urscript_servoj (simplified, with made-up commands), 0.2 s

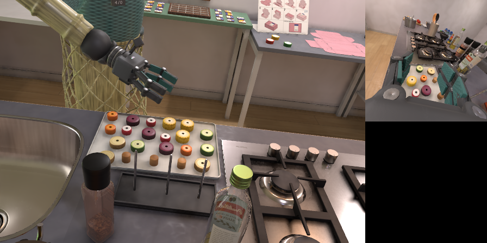R joints 119 40 38 118 -29 29 135, 800 -65 178, 72 62 -31, 66 -75 4, 70. Torso joints 718. Base. Camera 1475 -419 592, -70 44 -56, 47 88 11
servoj([2.0836, 0.6986, 0.6566, 2.0673, -0.4992, 0.5139, 2.3564])
rq_move(96)
set_torso([0.718])
set_base([0.000, 0.000, 0.0000])

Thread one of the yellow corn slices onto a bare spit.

servoj([2.1281, 0.6239, 0.6029, 2.0460, -0.4549, 0.3883, 2.3273])
rq_move(103)
